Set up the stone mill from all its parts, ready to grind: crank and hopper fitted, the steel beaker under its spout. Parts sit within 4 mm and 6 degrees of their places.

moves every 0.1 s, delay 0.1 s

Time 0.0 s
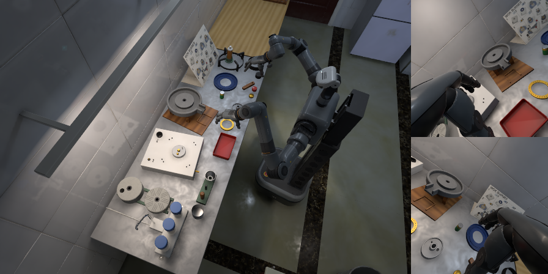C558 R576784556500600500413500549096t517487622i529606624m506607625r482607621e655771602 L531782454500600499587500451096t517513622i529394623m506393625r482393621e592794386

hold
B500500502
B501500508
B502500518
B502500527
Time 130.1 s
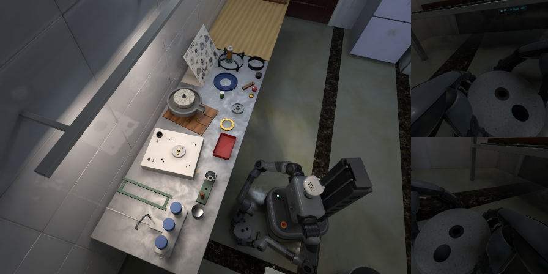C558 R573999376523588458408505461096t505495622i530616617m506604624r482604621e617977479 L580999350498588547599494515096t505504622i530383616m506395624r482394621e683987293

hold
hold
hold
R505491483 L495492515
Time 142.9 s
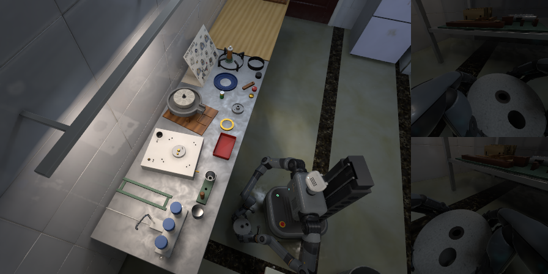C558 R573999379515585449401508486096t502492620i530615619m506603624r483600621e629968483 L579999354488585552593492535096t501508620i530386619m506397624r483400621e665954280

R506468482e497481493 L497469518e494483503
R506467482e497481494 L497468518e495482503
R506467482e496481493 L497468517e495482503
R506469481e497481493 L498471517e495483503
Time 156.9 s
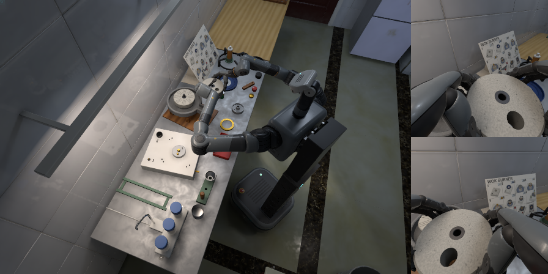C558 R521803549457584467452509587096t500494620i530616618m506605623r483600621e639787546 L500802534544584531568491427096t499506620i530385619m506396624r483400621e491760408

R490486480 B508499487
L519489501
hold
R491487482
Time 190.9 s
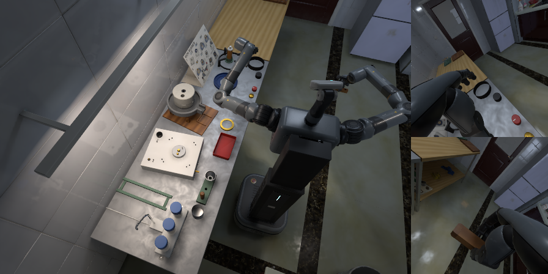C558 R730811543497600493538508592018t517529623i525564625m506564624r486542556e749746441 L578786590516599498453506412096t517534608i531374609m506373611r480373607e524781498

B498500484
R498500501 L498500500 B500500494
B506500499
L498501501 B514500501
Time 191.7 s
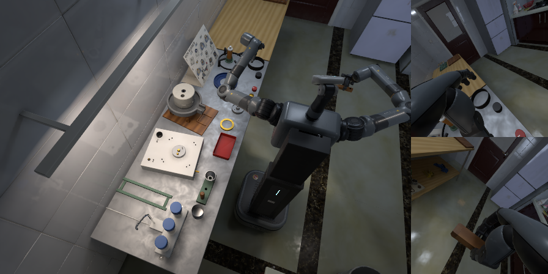C558 R737811554498600493540508591018t517529623i525564625m506564624r486542556e754746452 L587786604516599498450506413096t517534608i531374609m506373611r480373607e531781514

B555500499
B559500500
B562500500
B563500500
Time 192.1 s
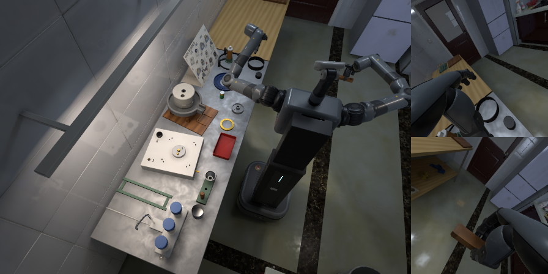C558 R745811578497600493540508591018t517529623i525564625m506564624r486542556e763746476 L595786629516599498450506413096t517534608i531374609m506373611r480373607e539781538

B562500500
B560500500
B556500500
B550500500
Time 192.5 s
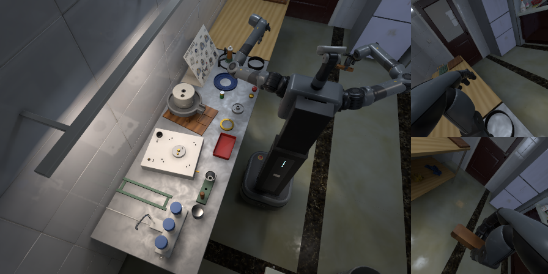C558 R754811604497600492540508591018t517529623i525564625m506564624r486542556e771746501 L604786654516599497450506413096t517534608i531374609m506373611r480373607e548781563

B543500500
B534500501
B525500501
B515500500
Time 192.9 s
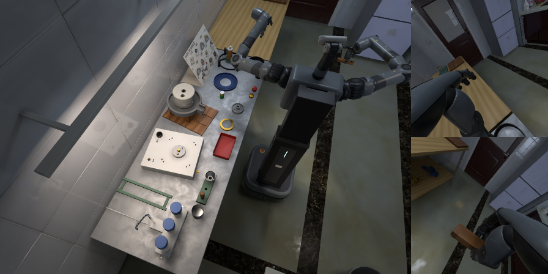C558 R759811619497600492540508591018t517529623i525564625m506564624r486542556e776746516 L609787670516599497450505413096t517534608i531374609m506373611r480373607e552781578

hold
B501500504
B500500510
B500500516
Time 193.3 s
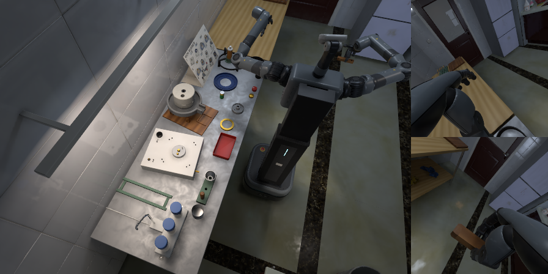C558 R758811620497600493539508592018t517529623i525564625m506564624r486542556e776746519 L608786669516599498451506413096t517534608i531374609m506373611r480373607e552781579

B500500522
R499500502 L499501501 B500500528
B500500533
B501500537
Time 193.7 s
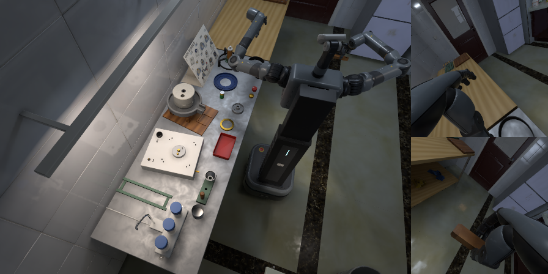C558 R748811629498600492532508594018t517529623i525564625m506564624r486542556e774746529 L594786666516599499458506409096t517534608i531374609m506373611r480373607e546781571

L499499499 B501500542
L499500500 B501500547
R499500501 B501500552
B501500556
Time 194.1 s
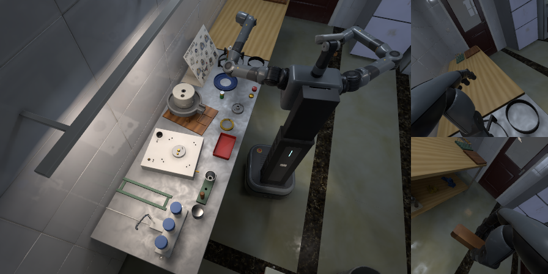C558 R728811643499600492518508598018t517529623i525564625m506564624r486542556e768746547 L570786657516599501471506404096t517534608i531374609m506373611r480373607e536781556

L499500499 B501500561
L499500499 B501500565
B501500569
B501500572
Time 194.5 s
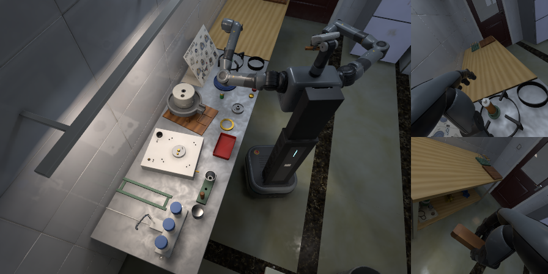C558 R697811656501600492499508600018t517529623i525564625m506564624r486542556e755746570 L540786639516599504491506401096t517534608i531374609m506373611r480373607e526781533

R499500500 B501500575
L499500499 B502500577
B502500580
B501500582
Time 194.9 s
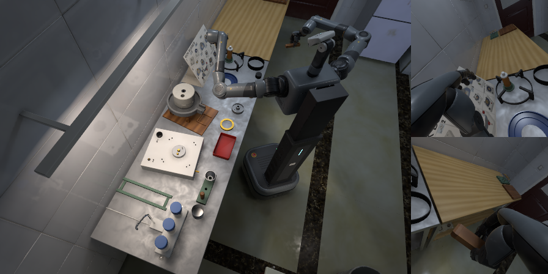C558 R658811663503600492476508597018t517529623i525564625m506564624r486542556e735746593 L509786611514599508514506401096t517534608i531374609m506373611r480373607e520781505

B501500584
B502500585
B502500586
B501500586
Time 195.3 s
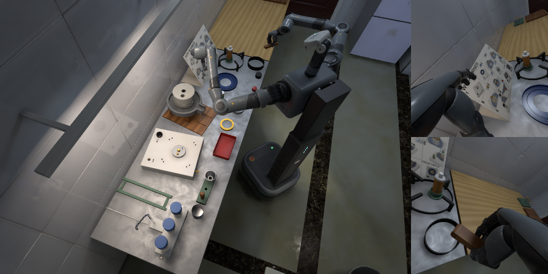C558 R615811661504600493452508587018t517529623i525564625m506564624r486542556e707746613 L484786572512599511539506408096t517534608i531374609m506373611r480373607e522781472

B501500586
B502500585
L501499499 B502500585
B501500583
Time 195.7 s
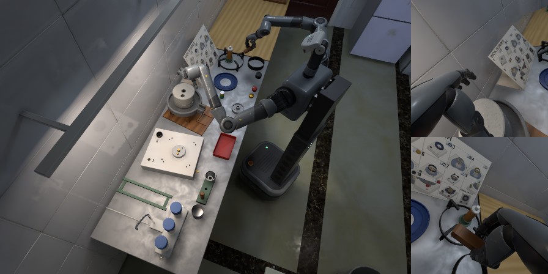C558 R573811647506600495431508572018t517529623i525564625m506564624r486542556e674746624 L470786528509599514561506421096t517534608i531374609m506373611r480373607e532781441

B501500582
R501499499 B502500579
B502500577
B501500574
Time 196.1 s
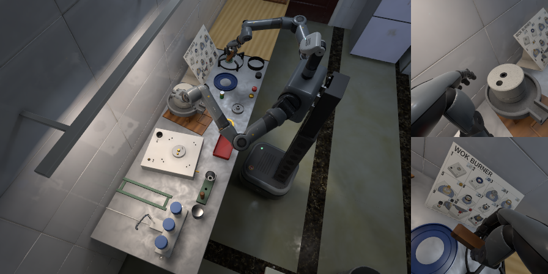C558 R539811625507600496416508553018t517529623i525564625m506564624r486542556e642746627 L467786484505599516578506438096t517534608i531374609m506373611r480373607e548781415

B501500571
B501500567
B501500563
B501500558
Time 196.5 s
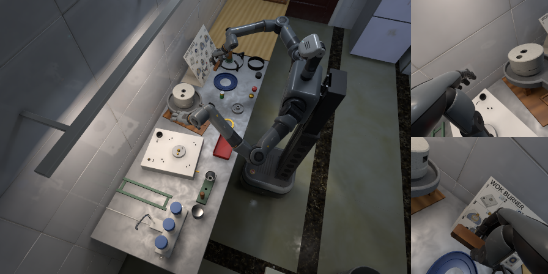C558 R514811600508600498407508535018t517529623i525564625m506564624r486542556e615746624 L473786447502599516589506456096t517534608i531374609m506373611r480373607e567781397

R501500501 L500500501 B502500554
B501500550
B501500545
L501499501 B501500540
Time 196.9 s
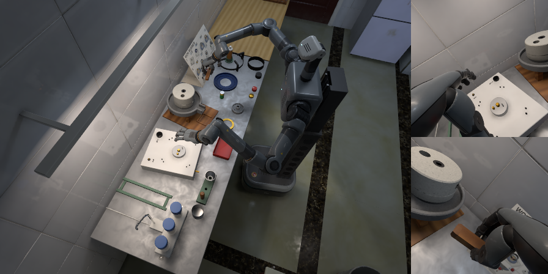C558 R499811579508600499402508520018t517529623i525564625m506564624r486542556e596746617 L482786421499599516595506470096t517534608i531374609m506373611r480373607e583781386

R501499501 B501500534
B500500529
L500500501 B500500523
B500500518
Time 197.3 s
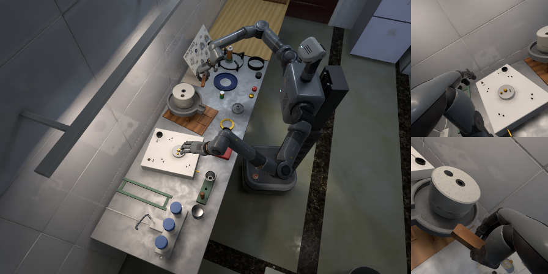C558 R493811565508600500401508511018t517529623i525564625m506564624r486542556e585746612 L490786407498599516598506479096t517534608i531374609m506373611r480373607e593781380

R501500502 L499500502 B501500512
B501500506
hold
R500500500
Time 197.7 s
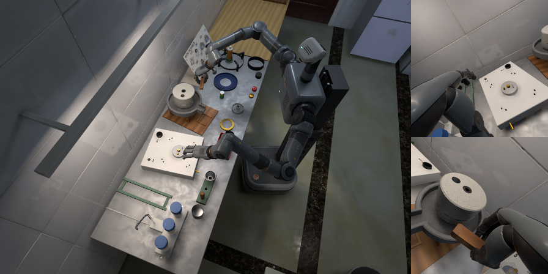C558 R491811562508600500401508508018t517529623i525564625m506564624r486542556e582746611 L492786403497599516598506481096t517534608i531374609m506373611r480373607e596781379

L501499500
Ri499486495
hold
hold
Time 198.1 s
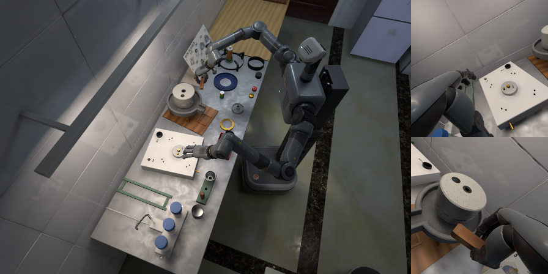C558 R491811562508600500401508508018t517529623i525563625m506564624r486542556e582746611 L492786404497599516598506481096t517534608i531374609m506373611r480373607e596781379

R494500507
R487499514
R478499520500501500500
R470500524
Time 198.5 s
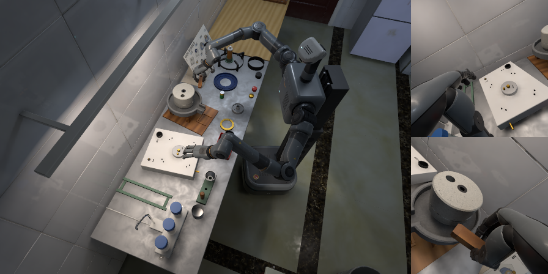C558 R485811567508600500401508509018t517529623i525563625m506564624r486542556e580747610 L492786404497599516598506481096t517534608i531374609m506373611r480373607e596781379

R465502524499501500500
R463503521499501501500
R467504515500501501500
R473506509
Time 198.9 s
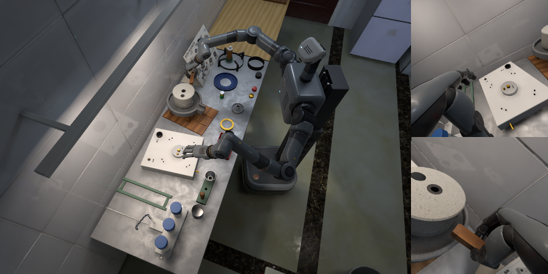C558 R470812576508600499401508510018t517529623i525563625m506564624r486542556e573752604 L491786404497599516598506481096t517534608i531374609m506373611r480373607e596781379

R481507503
R488507499
R495504498
R499501499500501501500
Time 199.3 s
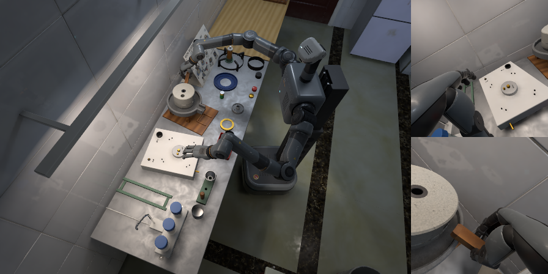C558 R464814576508600499401508510018t517529623i525563625m506564624r486542556e568755599 L492786404497599516598506481096t517534608i531374609m506373611r480373607e596781379

hold
hold
hold
hold
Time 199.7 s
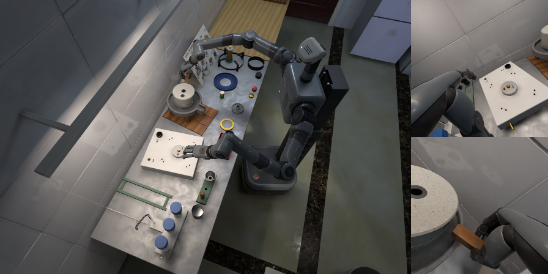C558 R464814576507600499401507511018t517529623i525563625m506564624r486542556e568755600 L492786404497599516598506481096t517534608i531374609m506373611r480373607e596781379

hold
R500500499
hold
hold
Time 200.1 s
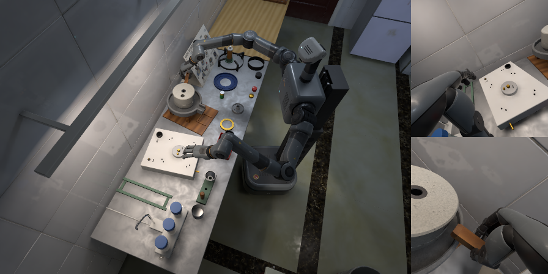C558 R464814576507600499401507511018t517529623i525563625m506564624r486542556e568755600 L492786404497599516598506481096t517534608i531374609m506373611r480373607e596781379

hold
R500499499
R501499497
R501499495
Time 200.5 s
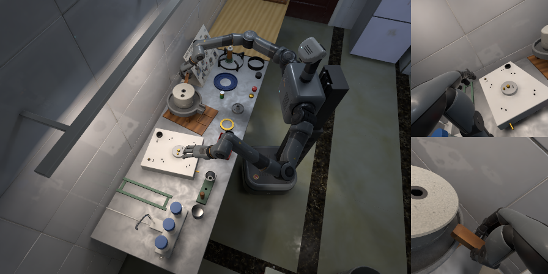C558 R464814576507600499401507511018t517529623i525563625m506564624r486542556e568755599 L492786404497599516598506481096t517534608i531374609m506373611r480373607e596781379

R500499494500500501500
R500499494
R500500495
R500500495
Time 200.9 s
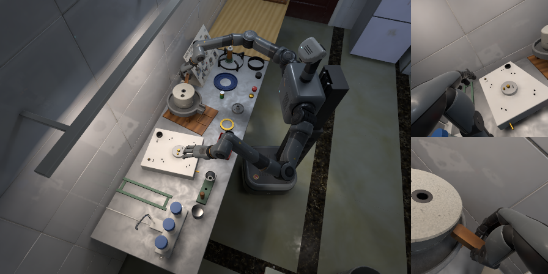C558 R464814573506600499401506511018t517529623i525563625m506564624r486542556e568754599 L492786404497599516598506481096t517534608i531374609m506373611r480373607e596781379

R500500495
R500499495
R500499495
R500500494
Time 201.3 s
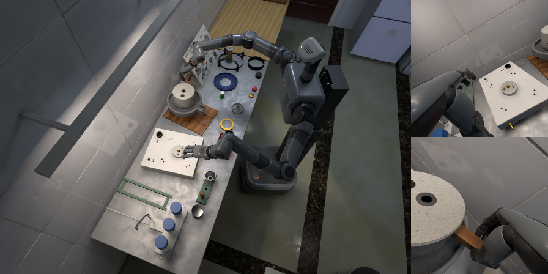C558 R463814571506600499401506511018t517529623i525563625m506563624r486542556e567754598 L492786404497599516598506481096t517534608i531374609m506373611r480373607e596781379

R500500493
R500499494
R500499494
R500500494
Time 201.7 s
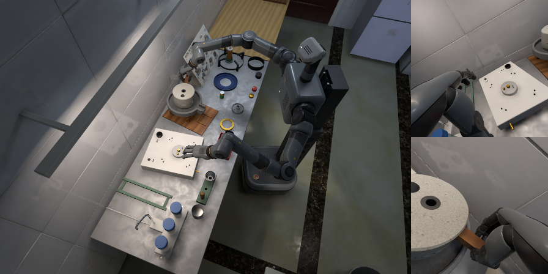C558 R463814568506600499401506511018t517529623i525563625m506563624r486542556e566754597 L491786404497599516598506481096t517534608i531374609m506373611r480373607e596781379

R500500495
R500499495
R500499494
R500500494
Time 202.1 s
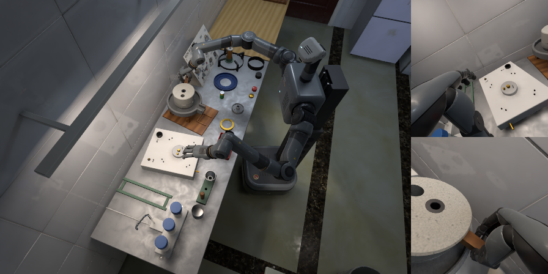C558 R463814566506600499401506511018t517529623i525563625m506563624r486542556e566754596 L491786404497599516598506481096t517534608i531374609m506373611r480373607e596781379

R500500494
R500499495
R500499495
R500500495
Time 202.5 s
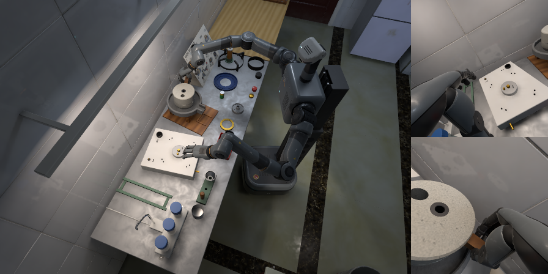C558 R462814564506600499401506511018t517529623i525563625m506563624r486542556e565754595 L491786404497599516598506481096t517534608i531374609m506373611r480373607e596781379

hold
R501499498
hold
hold
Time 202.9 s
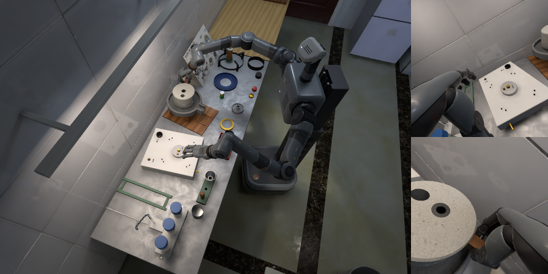C558 R462814564506600499401506511018t516529623i525563625m506564624r486542556e565754595 L491786404497599516598506481096t517534608i531374609m506373611r480373607e595781379

R501498498t501511497i500493498m500495498 L501500499
Rt501500500i500499500m500499500
R500497498t500499500i500501500m500501500
Rt500499500i500501500m500501500
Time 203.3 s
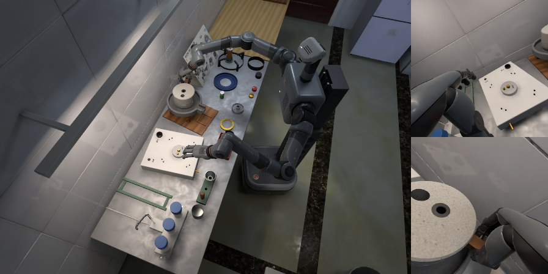C558 R462814564506600499401506511021t516527624i525565625m506564625r486542556e565754595 L492786404497599516598506481096t517534608i531374609m506373611r480373607e596781379

R501498498t500499500i500502500m500502500
R501499500t500498500i500503500m500503500 L500500500
Rt500493500i501508500m500507500r500499504
Rt500495500r500498506
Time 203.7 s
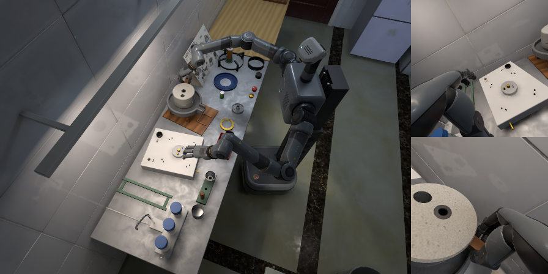C558 R463813563506600499401506511028t516524623i525569625m506568625r487542557e565754595 L492786403497599516598506481096t517534608i531374609m506373611r480373607e596781379

Ri500504500r500498508
hold
R501500501r500500504
hold
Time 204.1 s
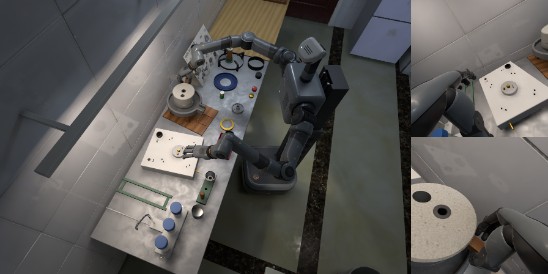C558 R463814563506600499401506511035t516521623i526573625m506573625r487540565e565754595 L492786404497599516598506481096t517534608i531374609m506373611r480373607e596781379

Rr500500502
hold
Rt501500500
hold
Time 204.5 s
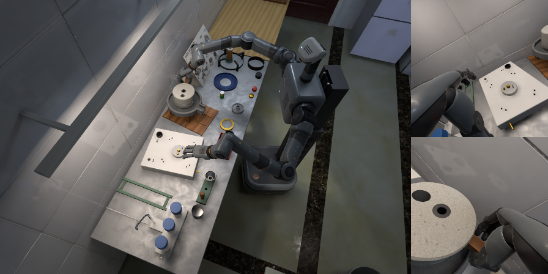C558 R463814563506600499401506511035t516521623i526573625m506573625r487540567e565754595 L492786404497599516598506481096t517534608i531374609m506373611r480373607e596781379

Lt500499501i500501501
Lt500496504i499506505m500503502r501509504
Lt500490508i499512510m500509507r504544508
Lt500484511i498517512m500512510r507577486
